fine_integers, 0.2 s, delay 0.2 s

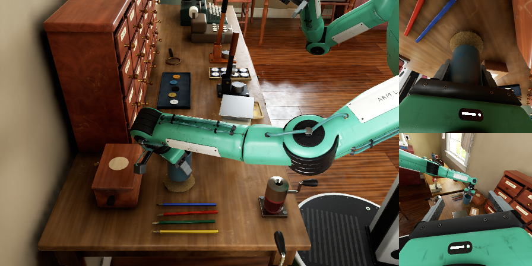R 493 -68 455, 34 91 -23, 89 -24 37, 110. L 710 289 74, -23 -39 -89, 85 -52 1, 70. Camera 507 956 723, 16 -78 -61, -97 -22 2
49311,-6834,45536,-14835,-15348,-15578,11000,70975,28914,7417,24889,13871,-5888,6955

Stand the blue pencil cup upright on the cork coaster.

49300,-6856,45538,-14828,-15347,-15586,11000,71032,29127,5774,24827,13808,-5890,5942
